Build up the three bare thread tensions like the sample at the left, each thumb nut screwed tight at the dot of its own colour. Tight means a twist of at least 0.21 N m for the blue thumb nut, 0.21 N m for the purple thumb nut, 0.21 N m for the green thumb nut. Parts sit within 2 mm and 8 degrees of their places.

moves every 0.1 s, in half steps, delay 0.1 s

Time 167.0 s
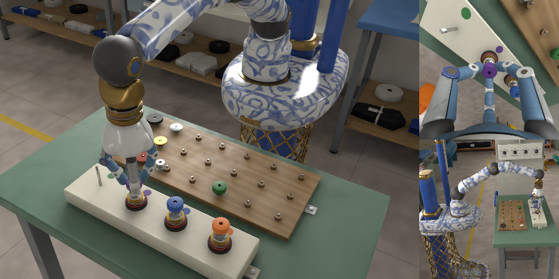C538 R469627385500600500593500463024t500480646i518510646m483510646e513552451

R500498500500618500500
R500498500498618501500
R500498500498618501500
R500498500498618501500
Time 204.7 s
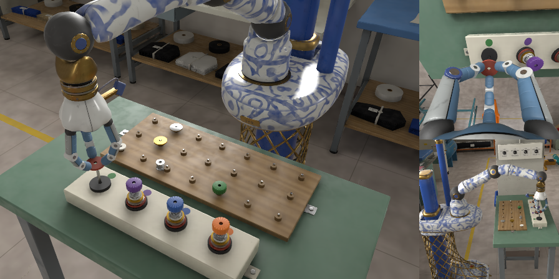C538 R448623396500600500547500412023t500482647i518510647m483511647e504555455

R500512500
R500518500
R500526500
R500538500
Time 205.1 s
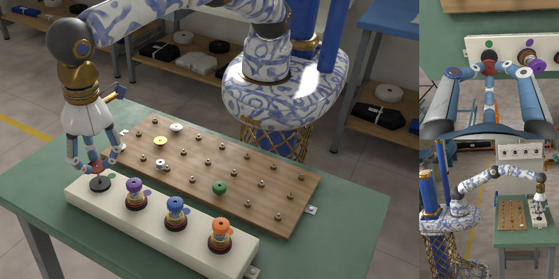C538 R448627396500600500547500412023t500482647i518510647m483511647e504555454

R500538500
R500534500
R500526500
R500516500
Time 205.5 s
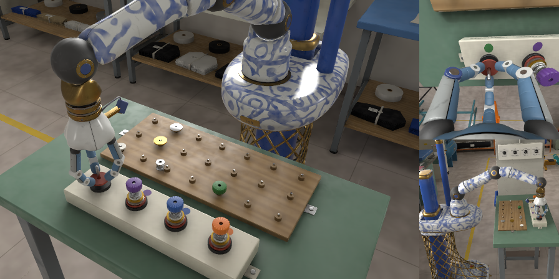C538 R448634396500600500547500412023t500482647i518510648m483511647e504557453

R500510500t500516492
Rt500510495i485491491m514491492
Rt500499498i497498496m502498497
Rt500491500i505503499m494503500
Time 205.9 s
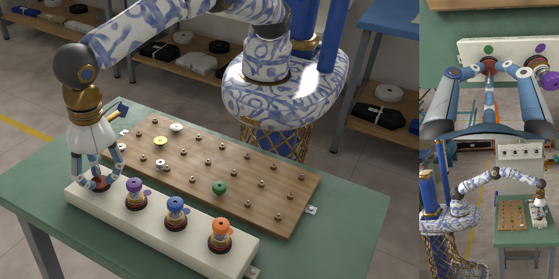C538 R448636396500600500547500412023t500482647i518510647m483510647e504558453

Rt500490500i507505500m492504500
hold
Rt500497500i503502500m497502500
hold
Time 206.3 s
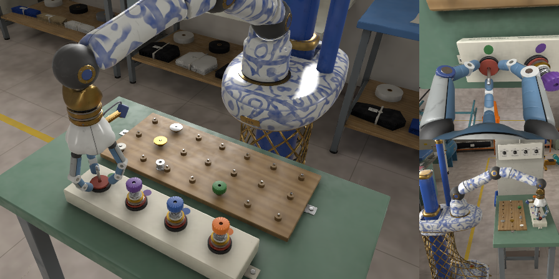C538 R448636396500600500547500412040t500472647i524514647m476514647e504558453

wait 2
R500484500t500499500i501500500m499501500
R500466500
R503442505
R507428514
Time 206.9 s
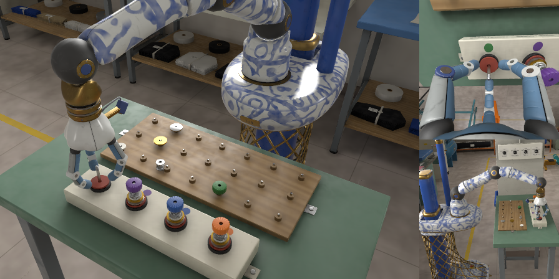C538 R448633396500600500547500412042t500471647i525514646m475515647e504557454

R523438540e536438525
R542462564
R554486581
R558502590
